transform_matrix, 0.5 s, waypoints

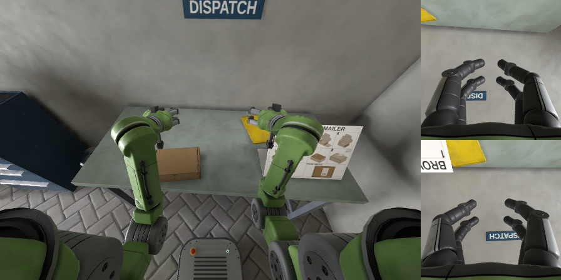R 542 -199 375, 88 -1 -47, 1 100 0, 49, tips 18 -33 147, 18 33 147, -18 33 146, -18 -33 147. L 543 171 371, 88 0 -47, 0 100 0, 22, tips 18 19 146, 18 -19 147, -18 -19 147, -18 19 146. Base. Head 0 50. Camera 110 2 730, 64 0 -77, 0 -100 0
right matrix: -0.468 0.007 0.884 0.542 0.001 1.000 -0.007 -0.199 -0.884 -0.002 -0.468 0.375; gripper: 0.049; thumb: 0.018 -0.033 0.147; index: 0.018 0.033 0.147; middle: -0.018 0.033 0.146; ring: -0.018 -0.033 0.147
left matrix: -0.467 0.003 0.884 0.543 -0.002 1.000 -0.004 0.171 -0.884 -0.004 -0.467 0.371; gripper: 0.022; thumb: 0.018 0.019 0.146; index: 0.018 -0.019 0.147; middle: -0.018 -0.019 0.147; ring: -0.018 0.019 0.146
base: 0.000 0.000 0.000
head: 0.000 0.872

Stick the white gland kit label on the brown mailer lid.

right matrix: -0.467 0.006 0.884 0.542 0.002 1.000 -0.006 -0.199 -0.884 -0.001 -0.467 0.375; gripper: 0.050; index: 0.018 0.033 0.146
left matrix: -0.467 0.002 0.884 0.543 -0.001 1.000 -0.003 0.170 -0.884 -0.003 -0.467 0.371; thumb: 0.018 0.019 0.147; middle: -0.018 -0.020 0.147; ring: -0.018 0.019 0.147
base: 0.027 -0.142 -0.018
